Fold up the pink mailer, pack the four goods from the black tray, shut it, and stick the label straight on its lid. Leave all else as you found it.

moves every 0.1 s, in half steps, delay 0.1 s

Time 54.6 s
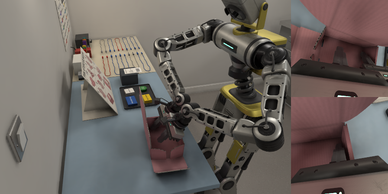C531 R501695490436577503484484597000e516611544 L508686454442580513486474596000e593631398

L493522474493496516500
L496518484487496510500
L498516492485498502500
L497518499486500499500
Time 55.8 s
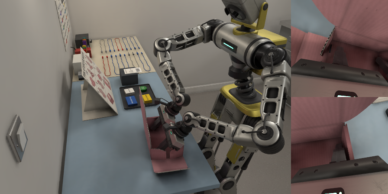C531 R501695490436577503484483597000e516611544 L506694449436577499486489598000e593636401

hold
L505488504502500499500
L507462505500500496500
L506430503497500490500e482464485
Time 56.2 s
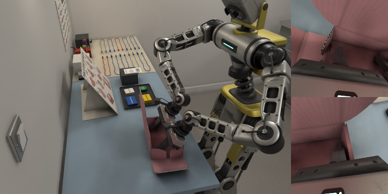C531 R501695490436577503484483597000e516611544 L507690450437578499486489598000e592635400

L512416498497500481519
L517428477496500480500
L520450454495502482540
L523474430495502487533
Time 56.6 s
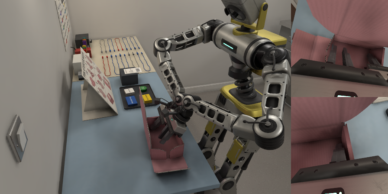C531 R501695490436577503484484597000e516611544 L511675445448585497486495599044e591625396

L524494411494500490540
L524504402495500491533
L520512404496500493524
L514528419
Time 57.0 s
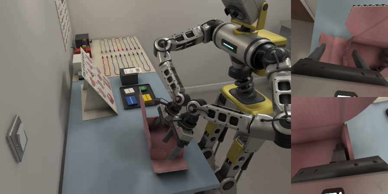C531 R501695490436577503484484597000e516611544 L516675428453588494486499599100e599620391

L508548441499500498504
L502574471e506514503
L500586500e490526510
L496562525
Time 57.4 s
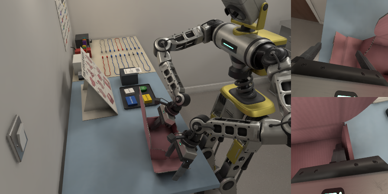C531 R501695490436577503484484597000e516611544 L517687418454589494486499599110e605619390

L494526542
L492504548
L493500545
L494502531
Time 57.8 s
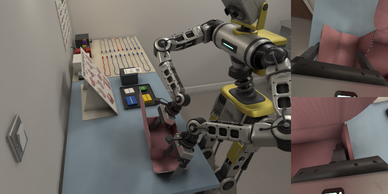C531 R501695490436577503484484597000e516611544 L516692426454588494486500599110e601624392

L498502513502500499490
L507496487519502494490
L516490466540502489460
L517490461546502488500
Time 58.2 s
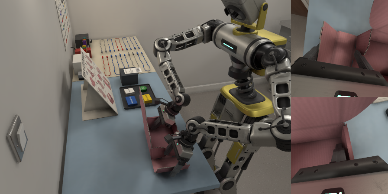C531 R501695490436577503484484597000e516611544 L518691425457590507486486598070e603622391

L515492469543502490500
L506494483529502495500
L502498492
L499502498503500498500
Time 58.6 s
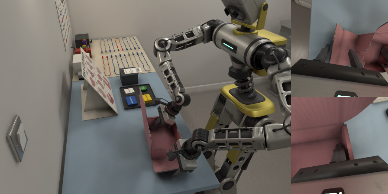C531 R501695490436577503484484597000e516611544 L520690421461588527487466593060e607620389

hold
hold
hold
L499500523
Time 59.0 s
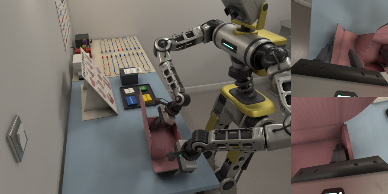C531 R501695490436577503484484597000e516611544 L520690421462588527486466593060e607620389

L498496542
L497478540
L496460530500498500500
L493448529
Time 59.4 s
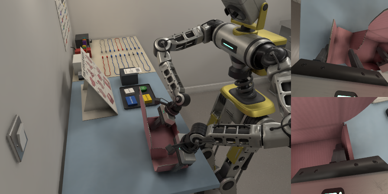C531 R501695490436577503484484597000e516611544 L519687428462588527486466593060e606620390

L492448539500500500500
L491452553e476490502
L490460560
L489472568
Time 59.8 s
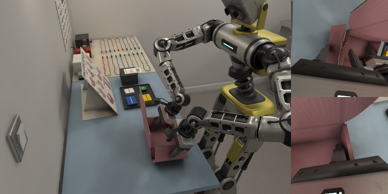C531 R501695490436577502484484597000e516611544 L518676437461588526485466593060e603618390

L487484571
L485496572
L482506567501500502495
L484512550500500504500
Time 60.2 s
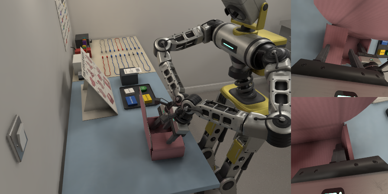C531 R501695490436577503484484597000e516611544 L515673452461588526486466593060e595620393

L487516530498498505490
L487520521495496507500
L484526516489496509485
L482532508488496511500
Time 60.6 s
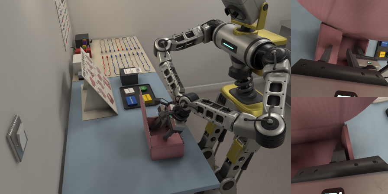C531 R501695490436577503484484597000e516611544 L512677459456587521485470594030e588625397

L482534496487496514485
L484534484491496517500
L485534476496496518485
L486534467498494517500e527510494
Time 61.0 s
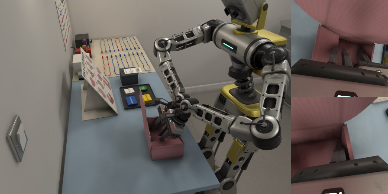C531 R501695490436577503484484597000e516611544 L509683457447584514485475596000e588629399

L486532467496494518500e526508493
L488526470495496519500
L490530465491494517500
L490526466486494508500
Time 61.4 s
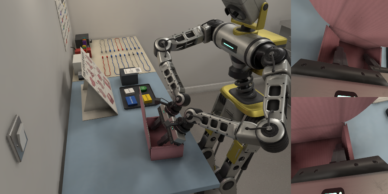C531 R501695490436577503484484597000e516611544 L507688452436576511486475596000e593631398

L497518486485498502500
L498522492484500500500
L498528497487500498500
L497530499492500498500
